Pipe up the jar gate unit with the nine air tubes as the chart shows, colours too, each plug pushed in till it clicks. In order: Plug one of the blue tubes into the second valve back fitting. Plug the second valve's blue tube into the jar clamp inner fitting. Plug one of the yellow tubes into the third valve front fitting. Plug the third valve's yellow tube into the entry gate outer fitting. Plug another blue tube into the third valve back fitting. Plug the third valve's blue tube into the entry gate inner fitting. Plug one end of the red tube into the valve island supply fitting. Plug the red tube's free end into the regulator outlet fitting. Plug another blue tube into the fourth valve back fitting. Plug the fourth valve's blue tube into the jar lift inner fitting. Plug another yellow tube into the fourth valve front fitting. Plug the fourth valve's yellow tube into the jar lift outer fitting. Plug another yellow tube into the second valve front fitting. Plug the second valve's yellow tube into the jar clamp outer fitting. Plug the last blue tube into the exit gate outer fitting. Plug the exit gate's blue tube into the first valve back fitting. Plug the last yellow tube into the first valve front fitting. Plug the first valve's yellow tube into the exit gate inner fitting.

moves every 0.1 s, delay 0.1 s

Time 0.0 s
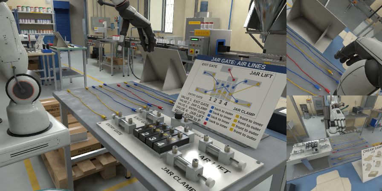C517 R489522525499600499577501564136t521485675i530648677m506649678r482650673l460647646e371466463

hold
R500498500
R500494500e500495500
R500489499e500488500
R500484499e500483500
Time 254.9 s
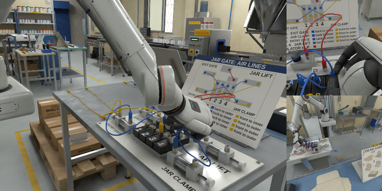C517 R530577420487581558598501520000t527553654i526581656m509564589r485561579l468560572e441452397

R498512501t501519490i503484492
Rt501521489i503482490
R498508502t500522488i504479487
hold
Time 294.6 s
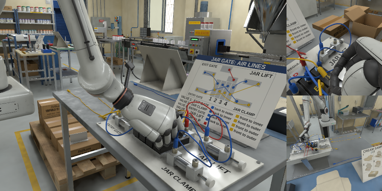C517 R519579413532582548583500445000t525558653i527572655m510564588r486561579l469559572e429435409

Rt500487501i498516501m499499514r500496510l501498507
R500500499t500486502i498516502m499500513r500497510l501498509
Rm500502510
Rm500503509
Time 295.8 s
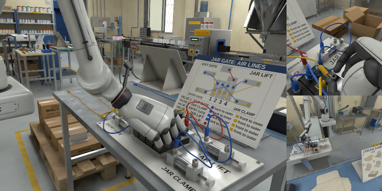C517 R518579414532583546583498444010t524543655i525590656m509561606r486557594l470555584e429435410

R498482487m500505503
R496482488m500504502
R496482490
R496481491
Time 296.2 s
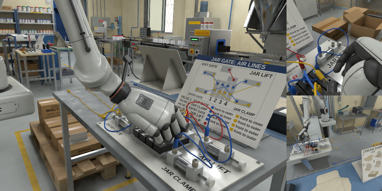C517 R517573411532582548584500445013t524543655i525590656m509564608r486557594l470555584e424431408

R496480493
R496481495m500501501
R497482496m501500500
R497482496m500499499
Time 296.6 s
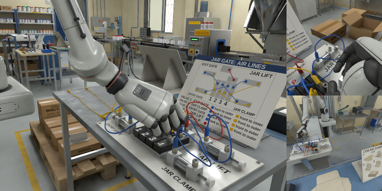C517 R516566408532582548583500445013t524543655i525590656m508566609r486557594l470555584e417426409

R497482497m500498499
R497482497m500498499
R497482497m500498498
R497482497
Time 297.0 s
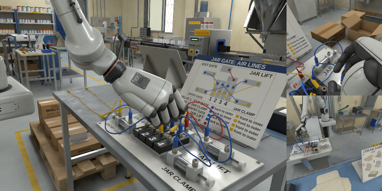C517 R515558406532582548583500445012t524543655i525590656m509564608r486557594l470555584e411423410

R497482497m500498498
R498484497m500499499
R499489498
hold
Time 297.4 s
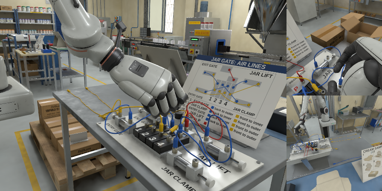C517 R514551405532582548583500445011t524543655i525590656m509562606r486557594l470555584e404420412

hold
hold
R499500513
R498501527
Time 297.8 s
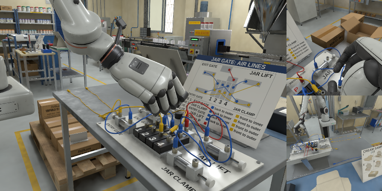C517 R514550405532582548583500445011t524543655i525590656m509562606r486557594l470555584e404419412

R497502541499497500500
R496502550499495500500
R497502553499493500500
R497502553499490500500
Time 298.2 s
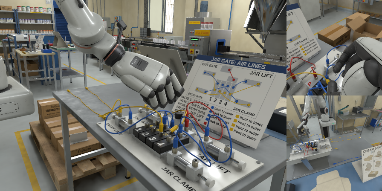C517 R513551421530582549585500448011t524543655i525590656m509562606r486557594l470555584e403418417

R497502552498488500500
R497502552498487501500
R498502553498487501500
R498503553498486500500
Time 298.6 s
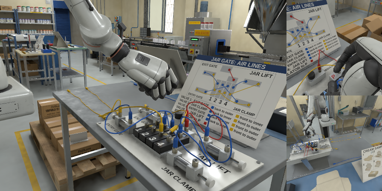C517 R512552444521584550593499462011t524543655i525590656m509562606r486557594l470555584e404418423

R497504553498485500500
R497506552499485500500
R498511550499486500500
R497517548498486501500
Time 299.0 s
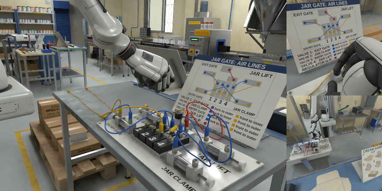C517 R511554467510586550599499483011t524543655i525590656m509562606r486557594l470555584e408420429

R498524546498487500500
R498530543499488500500
R498536538499489500500
R499537532499491500500
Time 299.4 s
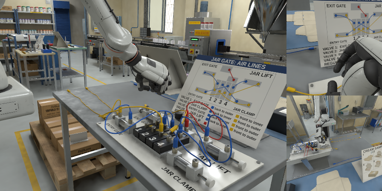C517 R510565487499588547600500503011t524543655i525590656m509562606r486557594l470555584e419427437

R499533525500494500500
R499524517500497499500
R499512507
R499503501
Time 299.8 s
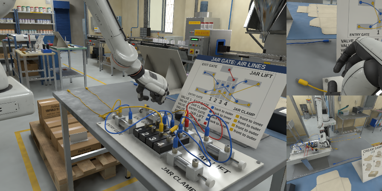C517 R510579499493589545599501513011t524543655i525590656m509562606r486557594l470555584e430436444

hold
hold
hold
hold
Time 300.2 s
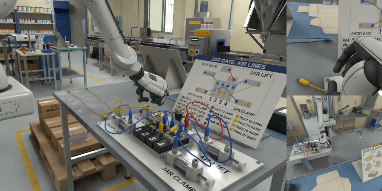C517 R510580499494589546599500513011t524543655i525590656m509562606r486557594l470555584e430437444

hold
hold
R499499499
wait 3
R494508516500502500500
R489518533500504501500
R486522541499505501500
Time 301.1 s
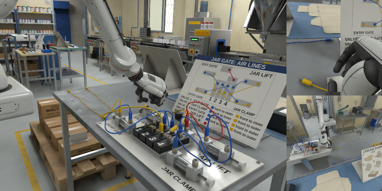C517 R508583504495589546599501511011t524543655i525590656m509562606r486557594l470555584e431438446

R486520538499505500500
R488518529
R494514517500501499500
R497510508
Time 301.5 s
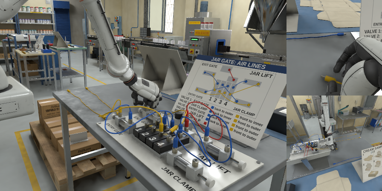C517 R504591519496589545600501505011t524543655i525590656m509562606r486557594l470555584e431444458

R498507502
R500504500
R500503499
hold
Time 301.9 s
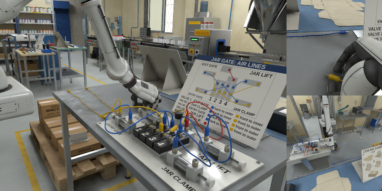C517 R504594520497589545600500505011t524543655i525590656m509562606r486557593l470555584e432447461

Rr500501501
hold
hold
Rt500505500i500495500
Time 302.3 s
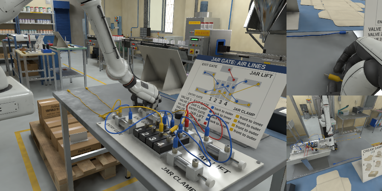C517 R504594520498590544600500505011t524543655i525590656m509562606r486557593l470555584e432447461

hold
Ri500495500
Rt500503500i501495500
Ri501495500
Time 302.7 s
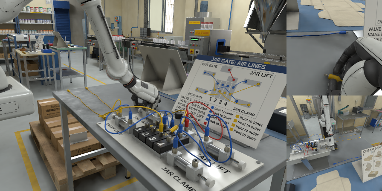C517 R504594520498590544600500505004t525548655i525585657m509562605r486557593l470555584e432447461

Rt500503500i501495500
Rt500503500i500495500
Rt500499500i500499500
Rt501507496i501492495m500500498r500501499l500500499
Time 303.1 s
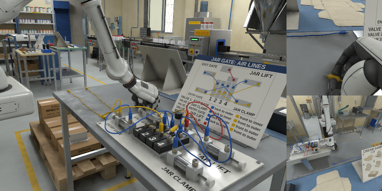C517 R504594520498590544600500505000t524550655i526580658m509562605r486557593l470555584e432447461

Rt502516491i503485490m500499495r500500496l501501496
Rt503523488i504479487r500500496
Ri504481488m500500495r500500496l501501496
R497498499i504479488m500500495r500500496l501501497
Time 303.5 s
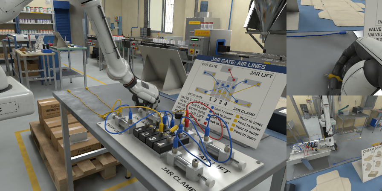C517 R504594520498590544600500506000t525552654i527579656m509561600r486557589l470556580e433447461

R497493499t503522488i504479487m500500496r500501496l501501497
R499482499501501500500t502520489i503480488m500500496r500501496l500501497
R500469498502501498500t502516492i503484491m500500496r500501496l500501497
R500461497502501496500t501512494i502488493m500500496r500501496l500501497
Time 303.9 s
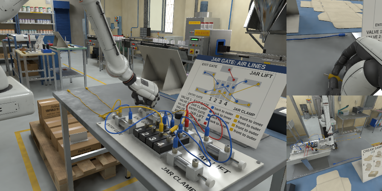C517 R504589520498589545600500504000t525552654i527579657m509561595r486558585l470558576e431444460

R501458496502501496500t501511495i501489494m500500496r500501496l500501497
R501458496501501496500t502513494i503487493m500501497r500501497l500501497
R501458495501501495500t502516492i503485491m500502498r499502498
R501457495502501495500t502518491i503483490
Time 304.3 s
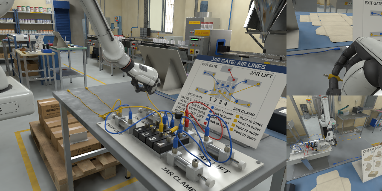C517 R505571518505588547600493502000t525552655i527579657m509562590r486559580l469559572e422434454

R501457495502502495500t503520489i503481488m500502499r499502499
R501458494502502495500t503522488i504479487
R502458495502502495500
R502458494501502495500
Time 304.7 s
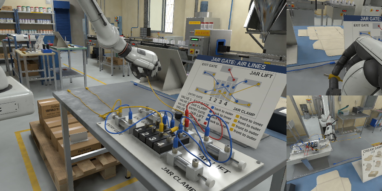C517 R506553516514586549599484499000t524552654i526579657m509564589r485561579l469559572e411425448

R501458495501502495500
R501458494502502495500
R502458494503502495500
R501457495503502495500
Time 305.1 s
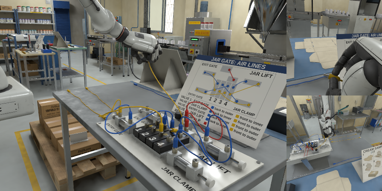C517 R508534514523583551597477495000t524552654i526579657m509564589r485561579l469559572e400419441

R499459498502502495500
R496460504502501495500
R493462510503499495500
R488466517502497496500t503520489i504480488
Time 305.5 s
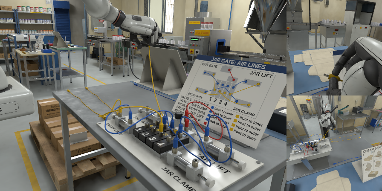C517 R507516514530579553595469492000t524552654i526579657m509564589r485561579l469559572e389415435

R483474525502496498500t503521488i504480487
R481482532501495499500t503517491i504483490m500500499r500501499
R480490534500494500500t502517491i502484490
R478494535500493500500t503519490i504482489
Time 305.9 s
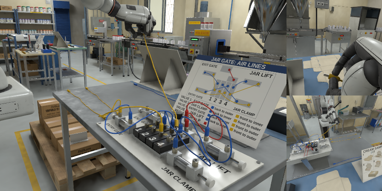C517 R500506526529577556594466497000t525552654i526578657m509564588r485561579l469559572e383414433

R478497535500494501500t503521488i504480487m500500501
R478497535500494501500t503522488i504479487
R477497536500494501500
R478497535500494502500i504479486
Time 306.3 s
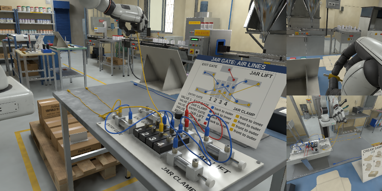C517 R491505542524578558594467506000t525552654i527578657m509564589r486561579l469559572e384414436

R478498534500493502500
R478497534501493501500
R478497535501494501500
R478499535500495502500t503520489i504481488
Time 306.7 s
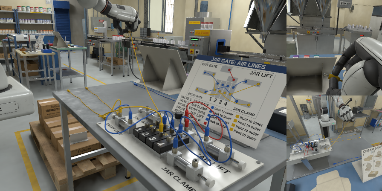C517 R481505558516579560594469515000t524552654i526578657m509564589r486561579l469559572e385415441

R478501534500494502500t503522488i504479487
R479504533500494502500
R480508533499495502500i504479486
R480513532499495503500
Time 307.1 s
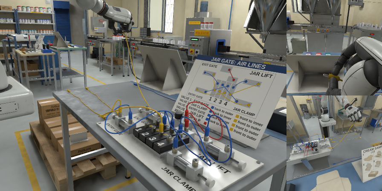C517 R472507574509580560593472523000t525552655i527579657m509564589r486561579l469559572e387417447

R481519530498495503500
R483523527498496503500
R485526525498496503500
R487529521497497503500
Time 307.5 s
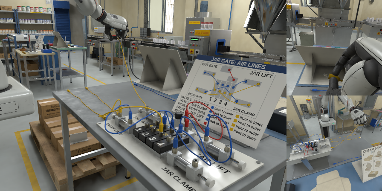C517 R464517588501582557593478530000t524552655i526578657m509564589r486561579l469559572e391421458

R487531520497497504500
R488532519497497504500
R489533518497498503500
R489533518497498503500
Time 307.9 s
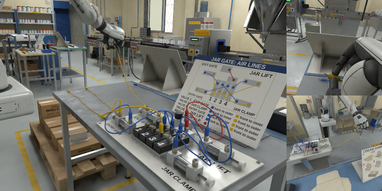C517 R458532597494585552592485535000t524552655i526578657m509564589r486561579l469559572e394427468

R489532518497498503500
R489532518498498502500
R489533518498497502500
R489533518498497502500
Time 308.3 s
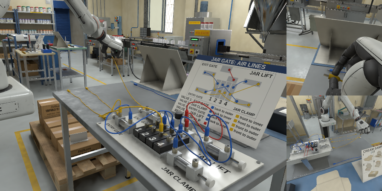C517 R453547605488587548592491539000t524552655i526578657m509564589r486561579l469559572e397436479

R489533519498498503500
R489533519499498502500
R490533518499498501500
R490534517499498502500
